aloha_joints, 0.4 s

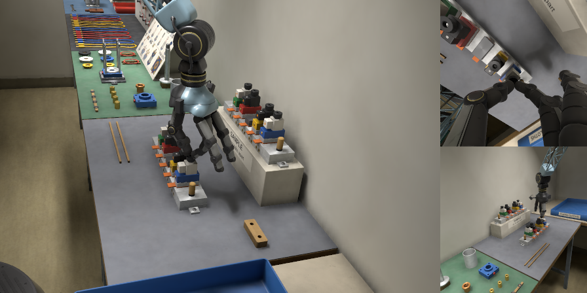R joints 27 39 -18 103 16 39 18, 566 -443 136, 1 -4 -100, 32 -95 4, 0, tips 0 -11 175, 30 99 175, 0 12 178, -30 99 175. Torso joints 530. Camera -73 -1199 681, 62 63 -47, 74 -66 9
[0.475, 0.679, -0.313, 1.794, 0.274, 0.683, 0.314, 0.00, 0.000, -0.011, 0.175, 0.030, 0.099, 0.175, 0.000, 0.012, 0.178, -0.030, 0.099, 0.175, 0.530]

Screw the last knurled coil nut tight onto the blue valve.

[0.312, 0.748, -0.528, 1.775, 0.465, 0.742, 0.996, 0.00, 0.000, 0.010, 0.163, 0.030, 0.099, 0.175, 0.000, -0.024, 0.156, -0.030, 0.099, 0.175, 0.529]
